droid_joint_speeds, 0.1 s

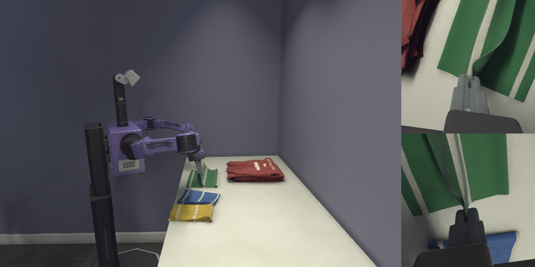R joints 104 48 74 120 -67 -98 40, 458 -159 904, 19 -9 -98, 87 -45 21, 3. L joints 94 46 82 99 -64 -60 -46, 565 82 920, 24 -50 -83, -87 26 -41, 2. Torso joints 702. Base. Camera -111 -1563 1456, 37 90 -21, 92 -39 -3

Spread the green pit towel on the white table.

[-0.18, -0.11, -0.14, 0.26, -0.44, 0.05, 0.47, 0.95, -0.21, 0.32, -0.15, 0.44, -0.68, 0.44, 0.17, 0.98, 0.001, 0.000, 0.000, 0.00]
